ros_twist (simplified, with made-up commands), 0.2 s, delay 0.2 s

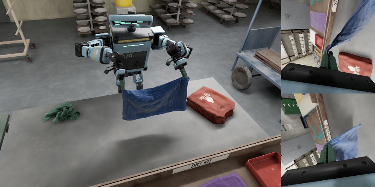R 675 -198 1218, 71 2 -71, -71 -1 -71, 2. L 672 231 1239, 69 26 -68, -70 2 -71, 3. Base. Camera 1593 -355 2004, -72 21 -66, 26 96 3

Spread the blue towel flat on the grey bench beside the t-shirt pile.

right_twist: {linear: {x: 0.000, y: 0.000, z: 0.000}, angular: {x: 0.00, y: 0.00, z: 0.00}}
right_gripper: {position: 0.000}
left_twist: {linear: {x: 0.000, y: 0.002, z: -0.002}, angular: {x: 0.00, y: 0.00, z: 0.02}}
left_gripper: {position: 0.000}
cmd_vel: {linear: {x: 0.000, y: 0.000}, angular: {z: 0.00}}
